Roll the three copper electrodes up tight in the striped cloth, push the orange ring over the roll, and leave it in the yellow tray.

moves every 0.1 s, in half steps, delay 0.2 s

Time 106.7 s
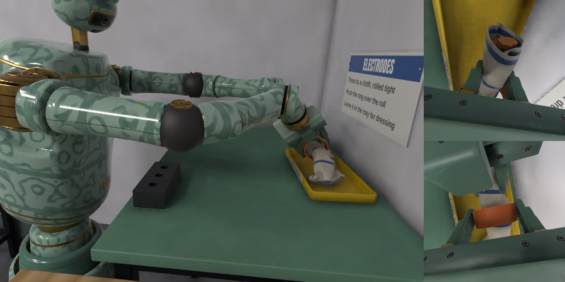C517 R576563439559568543577436495066e486532371 L578566449561574471576436495034e484527505

hold
hold
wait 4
R505512499 L500508500
R513526498 L505522499
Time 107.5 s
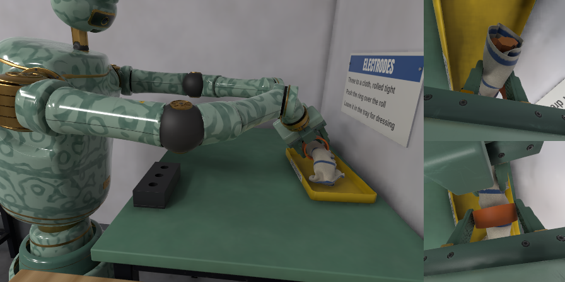C517 R576563439559568543577436495066e486532371 L578566449561574471577436495034e484527505

R514526499 L507524500
R510516499 L504516500
R505512499 L501510498
R503512499499502497500 L500512500
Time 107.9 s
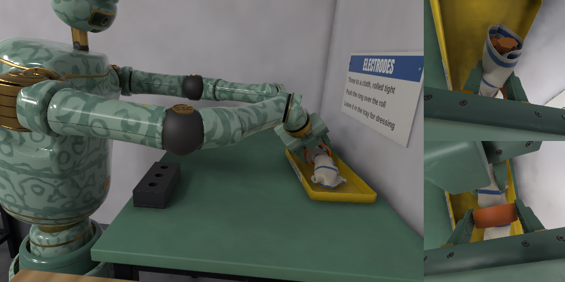C517 R578569439559568543577437495066e486535374 L580571449561574471576436496034e484530502

R503512499 L500512500
R501508498 L498506499
R498502499 L496500500
hold
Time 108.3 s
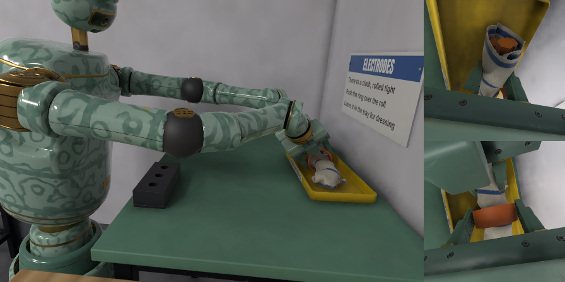C517 R579572439559568543577436495066e486536376 L581575448561574471576436496034e484532500

hold
L496496500502502501500
R498498499
hold
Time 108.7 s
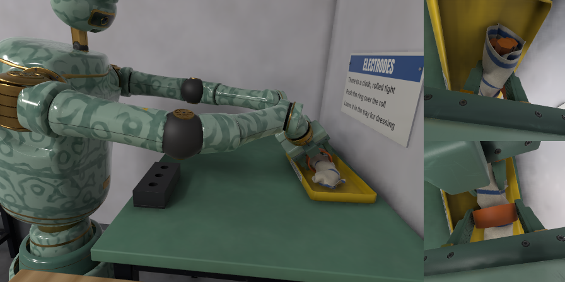C517 R579572438560568543576436495066e486536375 L581575448561574471576435496034e484532500

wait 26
R498500499 L496496500500502500508
R498500499500500500508 L498500499502502501510
R500500500 L498500499502500501503
R502500501500500500510 L500504500
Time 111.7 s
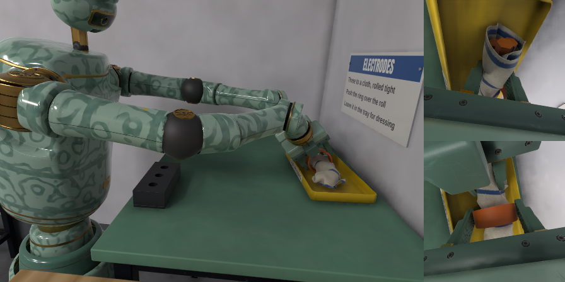C517 R579572438560568543577436495066e486536375 L581574448561574471576435496043e484531499

R502500501498500499504 L502500501500500500505
R502504501 L502496501500500500509
R500502500500500500506 L496490502
R499496497500500500509 L492484507500500500503
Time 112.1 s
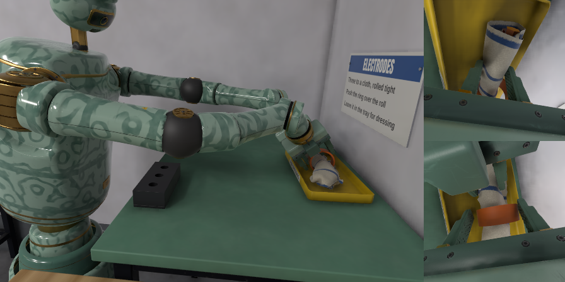C517 R579572438560568543577436495071e486536376 L581574448561574471576436496047e484531498

R489486491e499488478 L488480509
R479468481498500499503e496480459 L486478508500500500506
R479450476e495476458 L478460510
R479440476e494472462 L471442518
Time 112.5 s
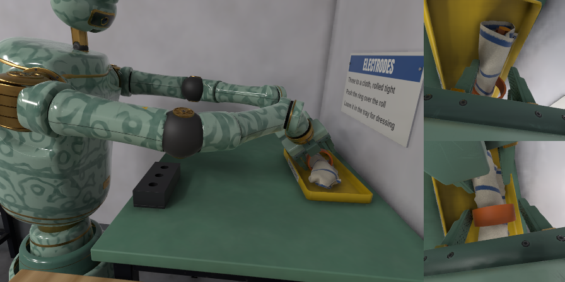C517 R578570437560568542577436495082e485534371 L579571450561574472577436496056e484530505

R464428479e489466452 L462428529
R445418475e484460440 L452416535
R436414474e480458440 L446410538
R439420478e479460448 L449416535
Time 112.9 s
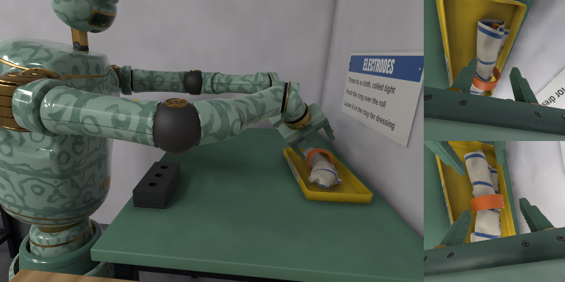C517 R572556431560568542576436494081e483527360 L572558455561574472576436495056e483522519

R460452489 L471448522
R486484496
L500500500
hold
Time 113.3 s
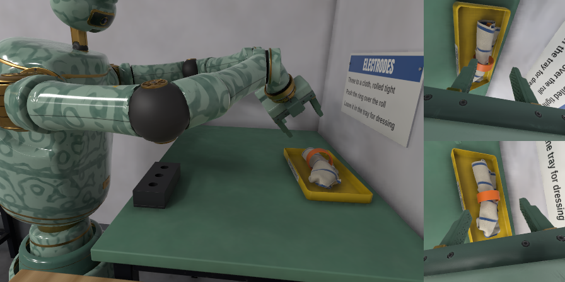C517 R561543427560568542576436494081e480521353 L563543461561574472576436495056e481516527

R497496501500498500500
hold
hold
L498502499
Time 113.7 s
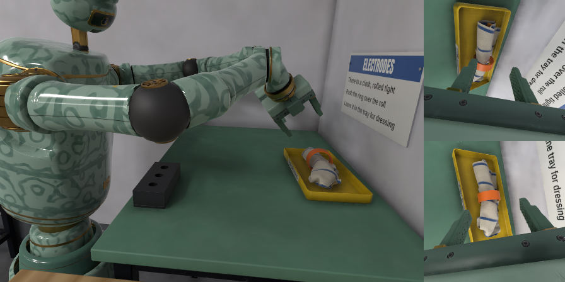C517 R561543427560568543577436495081e480521353 L563544461560574472577436495056e481516527

L497500501
hold
hold
hold
